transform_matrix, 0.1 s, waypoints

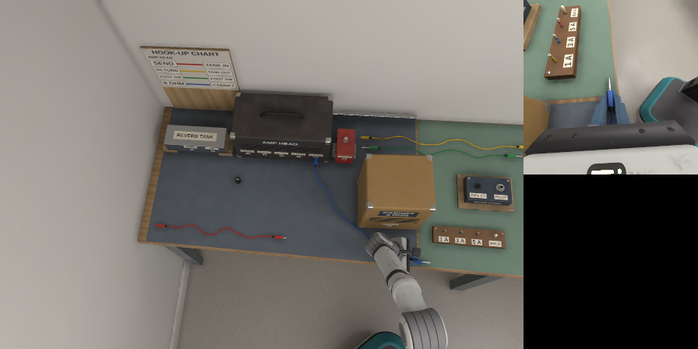R 403 -338 18, -46 -46 -75, -73 69 2, 14. Base. Camera 423 121 1609, 33 -14 -93, -59 -80 -10
matrix: -0.506 -0.727 -0.464 0.403 -0.560 0.686 -0.464 -0.338 0.656 0.025 -0.755 0.018; gripper: 0.014
base: 0.000 0.000 0.000

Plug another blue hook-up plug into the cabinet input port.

matrix: -0.465 -0.784 -0.411 0.408 -0.616 0.620 -0.486 -0.335 0.636 0.027 -0.771 0.046; gripper: 0.000
base: 0.000 0.000 -0.001
